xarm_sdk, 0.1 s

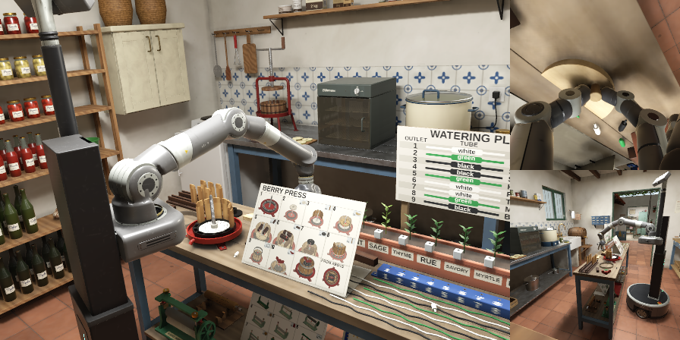R 747 51 43, -9 -15 -98, 88 -48 0, 11, tips 0 -17 175, 30 118 163, 0 17 177, -30 118 162. Base. Camera -309 -1169 799, 53 79 -30, 82 -57 -8
arm.set_servo_cartesian([747.3, 51.1, 42.9, -180.0, 10.2, 61.1])
arm.set_gripper_position(60)
arm.move_thumb(0.0, -17.3, 175.1)
arm.move_index(30.3, 117.8, 162.7)
arm.move_middle(0.0, 16.7, 177.1)
arm.move_ring(-30.3, 118.2, 162.5)
base.move(0.0, 0.0, 0.0)

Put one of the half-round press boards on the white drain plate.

arm.set_servo_cartesian([747.4, 51.1, 49.7, -180.0, 10.2, 61.1])
arm.set_gripper_position(0)
arm.move_thumb(0.0, 6.6, 163.6)
arm.move_index(30.3, 109.6, 168.8)
arm.move_middle(0.0, -19.8, 156.6)
arm.move_ring(-30.3, 110.0, 168.6)
